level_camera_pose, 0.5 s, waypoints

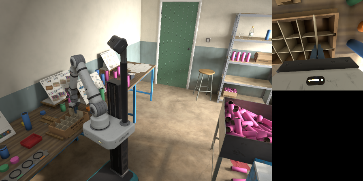R -582 940 1453, 0 100 0, 40 0 92, 2. Base. Camera 1057, 1 43 90, 100 -1 0
R355735613500600500540500592002 B500500500

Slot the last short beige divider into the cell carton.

R354747613500600500540500592000
